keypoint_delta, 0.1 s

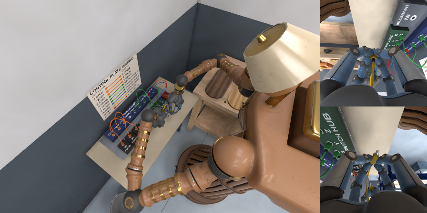R 72 1081 637, -24 90 -36, 21 -31 -93, 11, tips 0 -18 176, 14 7 174, 1 13 174, -16 -6 175. L -6 1009 543, 24 87 42, -92 34 -19, 9, tips 0 14 177, 15 0 178, 2 -15 177, -14 0 177. Base. Camera 1221, -1 84 54, 100 1 0

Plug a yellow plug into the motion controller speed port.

R494554501493490479489495501t500525483i466492473m498467473r535506473 L504461511514496501497502496t501472479i457499464m496539470r540502468 B500500500
